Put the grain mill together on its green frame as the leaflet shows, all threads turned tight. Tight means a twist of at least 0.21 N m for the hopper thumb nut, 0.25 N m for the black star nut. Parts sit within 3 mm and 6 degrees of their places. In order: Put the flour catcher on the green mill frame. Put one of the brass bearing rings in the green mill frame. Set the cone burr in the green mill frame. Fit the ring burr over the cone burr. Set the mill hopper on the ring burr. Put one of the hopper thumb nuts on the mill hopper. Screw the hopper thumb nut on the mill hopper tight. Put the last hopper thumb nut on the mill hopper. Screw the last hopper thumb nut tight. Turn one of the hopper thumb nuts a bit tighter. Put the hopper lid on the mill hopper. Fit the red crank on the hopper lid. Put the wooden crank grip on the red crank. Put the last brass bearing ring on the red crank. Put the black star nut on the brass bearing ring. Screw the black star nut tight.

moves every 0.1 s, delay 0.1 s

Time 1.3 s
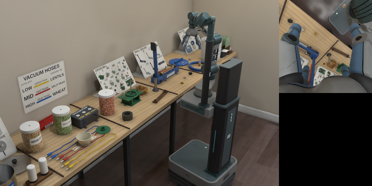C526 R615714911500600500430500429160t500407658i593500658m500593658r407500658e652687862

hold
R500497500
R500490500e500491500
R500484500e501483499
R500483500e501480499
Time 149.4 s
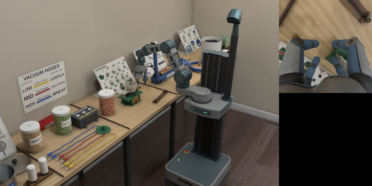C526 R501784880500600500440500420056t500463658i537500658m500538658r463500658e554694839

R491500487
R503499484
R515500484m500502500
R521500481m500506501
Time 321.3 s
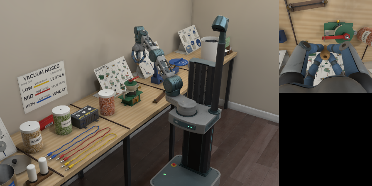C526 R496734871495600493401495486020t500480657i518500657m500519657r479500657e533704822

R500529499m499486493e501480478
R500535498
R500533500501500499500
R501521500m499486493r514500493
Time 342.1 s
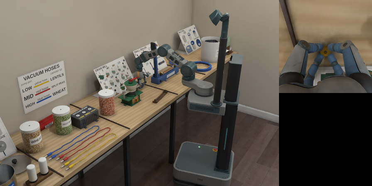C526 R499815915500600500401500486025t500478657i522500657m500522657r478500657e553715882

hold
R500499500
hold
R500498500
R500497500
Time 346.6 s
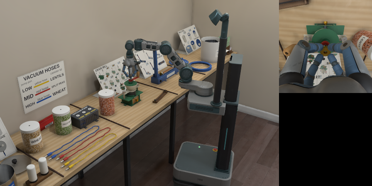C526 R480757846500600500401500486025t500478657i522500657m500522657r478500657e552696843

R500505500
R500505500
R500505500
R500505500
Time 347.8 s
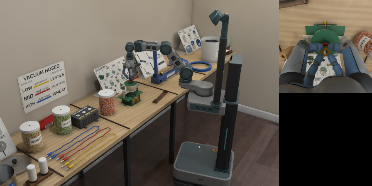C526 R480760846500600500401500486025t500478657i522500657m500522657r478500657e552696843

R500500501
Rt500505499r511501495
R499501502
R499501501
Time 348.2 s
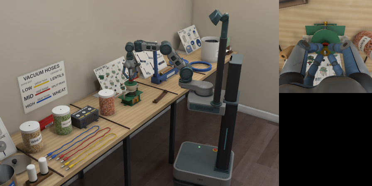C526 R480760846500600500401500486025t500478657i522500657m500522657r478500657e552697843

R499501499
R500502498
R501502498
R501502499
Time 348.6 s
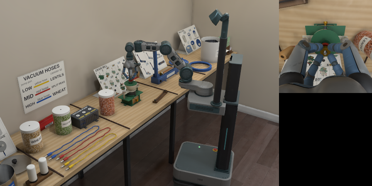C526 R480761846500600500401500486025t500478658i522500657m500522657r478500657e552696843

R502501500
R502501501
R501502501
R500502502
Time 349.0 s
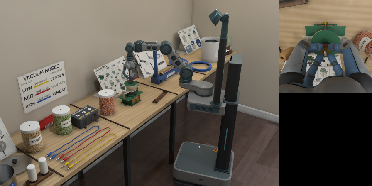C526 R480761846500600500401500486025t500478658i522500657m500522657r478500657e552696843

R500503502
R500502501
R500502500
hold
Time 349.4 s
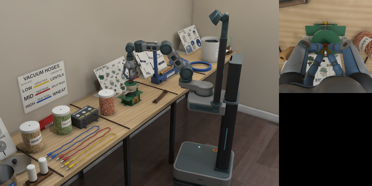C526 R480762846500600500401500486025t500478658i522500657m500522657r478500657e552696843

hold
R500500500
hold
hold
hold
R500500500
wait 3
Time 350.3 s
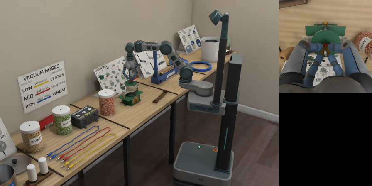C526 R480761846500600500401500486025t500478658i522500657m500522657r478500657e552696843

Ri491500497m500491496r510500496
Rt500502499i496500498m500496498r504500498
Rt500499500i501500500m500501500r499500500
Rt500497500i503500500m500503500r497500500
Rt500495500i504500500m500504500r496500500
Rt500491500i508500500m500508500r492500500
Rt500494500m500506500r494500500
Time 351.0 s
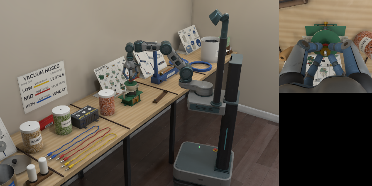C526 R480761846500600500401500486033t500474658i525500657m500526657r474500657e552696843

hold
Rt500499500i503500500m500502500r498500500
R500493500t500495500i505500500m500506500r495500500
R500484500i505500500r495500500
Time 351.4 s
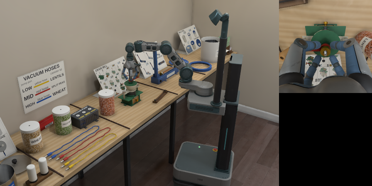C526 R480761846500600500401500486043t500468658i532500658m500531657r469500657e552696843

R507476501
R518473501
R536478502
R552489502
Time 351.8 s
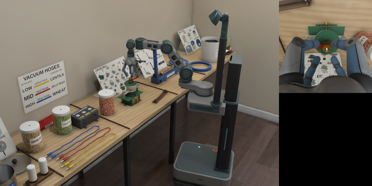C526 R485752847499600500401499486053t500464658i536500658m500536657r464500657e560691843

R562496503
R564499504
R564500504
R564500503
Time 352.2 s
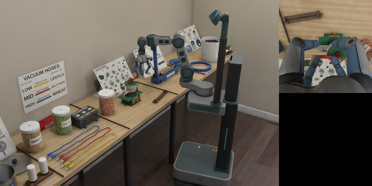C526 R510750848499600500401499486053t500464658i536500658m500536657r464500657e587682846

R564499504
R563500507
R559500517
R554500529
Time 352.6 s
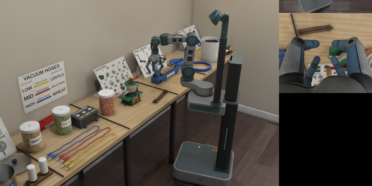C526 R537750851499600500401499486053t500464658i536500658m500536657r464500657e613682849

R546500540e541506508
R540500549
R536499553
R535499553500501499500
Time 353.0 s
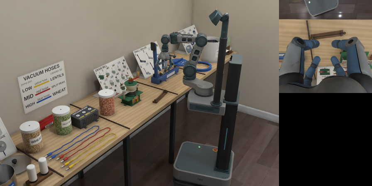C526 R556750868499600500401499486053t500464658i536500658m500536657r464500657e627684851

R536500552
R539500550
R543500545
R549500539
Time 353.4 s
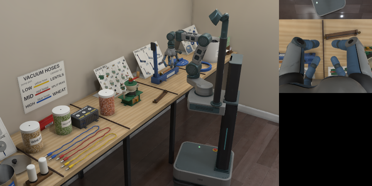C526 R572750890499600499401499487053t500464658i536500658m500536657r464500657e634684851

R554500533
R556499528
R557499526
R557500527
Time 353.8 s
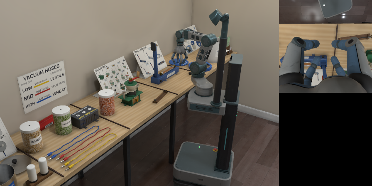C526 R594750903499600499401499487053t500464658i536500658m500536657r464500657e642684847

R554503531
R549507537
R537514545
R525520552
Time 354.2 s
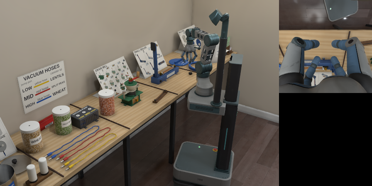C526 R616752917499600499401499487053t500464658i536500658m500536657r464500657e643682853

R515525556
R511527557
R509528557
R508528558
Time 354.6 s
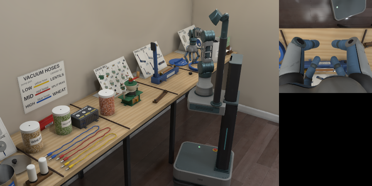C526 R623762940500600499401499487053t500464658i536500658m500536657r464500657e638682875

R508528558
R508528558
R508528558
R507528558
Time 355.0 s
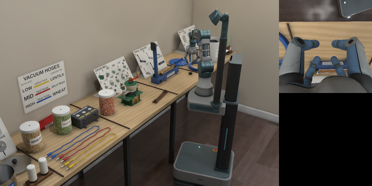C526 R627774964500600499401500487053t500464658i536500658m500536657r464500657e636691898

R507529557
R507528555
R505530541
R501531523
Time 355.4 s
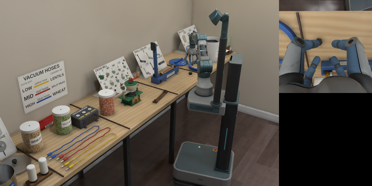C526 R631785986500600499401500487053t500464658i536500658m500536657r464500657e635708918

R499523510
R498510504
hold
hold
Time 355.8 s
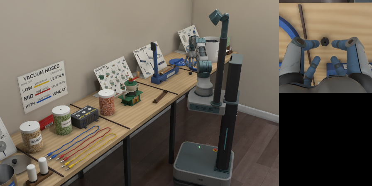C526 R632793990500600500401500487053t500464658i536500658m500536657r464500657e635712920

hold
hold
hold
R499500499
hold
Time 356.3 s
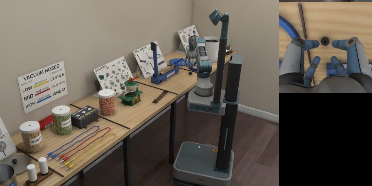C526 R631793990500600500401500487053t500464658i536500658m500536657r464500657e635712920

hold
hold
R500513500
R501526501
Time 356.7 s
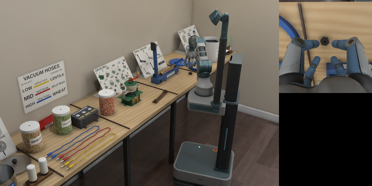C526 R631795990500600500401500487053t500464658i536500658m500536657r464500657e634712920

R502533502
R502533501
R501528500
R500523500
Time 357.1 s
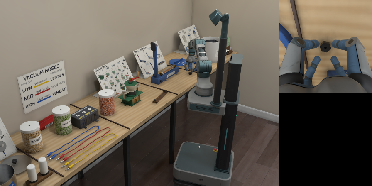C526 R632808990500600500401500487053t500464658i536500658m500536657r464500657e635717923

R500517500
R500512500
R500506500
hold
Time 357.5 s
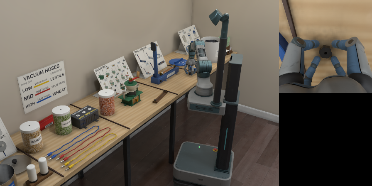C526 R632814991500600500401500487053t500464658i536500658m500536657r464500657e635720924

hold
Rt500506500i495500500m500496500r504500500
hold
Rt500506500i495500500m500496500r504500500
Rt500506500i495500500m500496500r504500500
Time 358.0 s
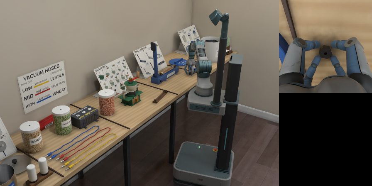C526 R632814991500600500401500487045t500469658i532500658m500533657r467500657e635720924

Rt500506500i495500500m500496500r504500500
Rt500506499i495500500m500496500r504500500
Rt500506499i495500500m500496500r504500500
Rt500506500i495500500m500496500r504500500
